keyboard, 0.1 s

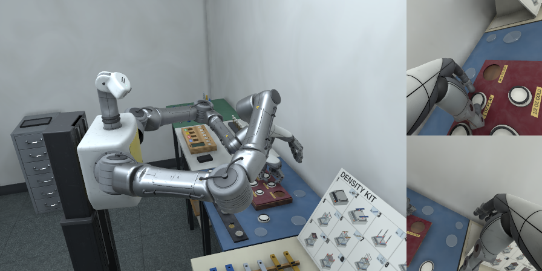R 237 578 1071, 0 100 0, 100 0 7, 104, tips 9 -10 133, 25 112 135, 7 113 135, -11 113 131. L 248 805 1278, 3 100 -1, -91 3 40, 16, tips 16 -29 122, 18 -73 124, 7 -49 67, -11 -46 60. Base. Camera 851, -3 40 91, 100 6 0

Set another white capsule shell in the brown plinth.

L> a4 r8 s7 z6 thumb -1 3 0 index -1 -3 0 middle 0 1 3 ring 0 0 3
